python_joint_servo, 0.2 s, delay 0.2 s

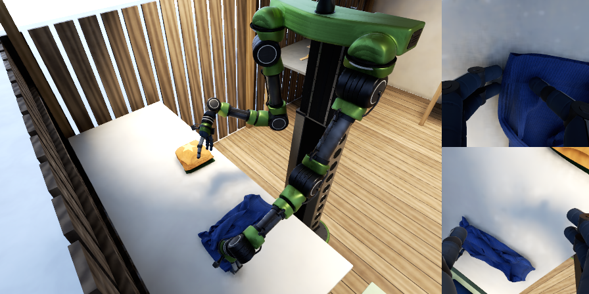R joints 41 -18 128 59 -84 115, 405 -305 203, 34 21 -92, -78 -49 -40, 118, tips 0 -68 145, 12 67 146, -12 67 147. L joints 1 28 49 41 -77 85, 622 162 18, -1 0 -100, 10 -99 0, 32, tips 0 25 145, 12 -24 146, -12 -24 147. Torso joints 747. Base. Camera 919 590 1134, -43 -62 -66, -79 61 -5
right.servo_j([0.713, -0.318, 2.229, 1.034, -1.471, 2.011])
right.gripper.move(0.118)
right.move_thumb(0.000, -0.068, 0.145)
right.move_index(0.012, 0.067, 0.146)
right.move_middle(-0.012, 0.067, 0.147)
left.servo_j([0.023, 0.487, 0.858, 0.717, -1.352, 1.485])
left.gripper.move(0.032)
left.move_thumb(0.000, 0.025, 0.145)
left.move_index(0.012, -0.024, 0.146)
left.move_middle(-0.012, -0.024, 0.147)
torso.move(0.747)
base.move(0.000, 0.000, 0.000)

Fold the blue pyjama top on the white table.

right.servo_j([0.711, -0.316, 2.228, 1.033, -1.470, 2.013])
right.gripper.move(0.119)
right.move_index(0.012, 0.067, 0.147)
right.move_middle(-0.012, 0.066, 0.146)
left.servo_j([0.024, 0.492, 0.843, 0.718, -1.344, 1.478])
left.gripper.move(0.026)
left.move_thumb(0.000, 0.021, 0.145)
left.move_index(0.012, -0.019, 0.146)
left.move_middle(-0.012, -0.019, 0.147)
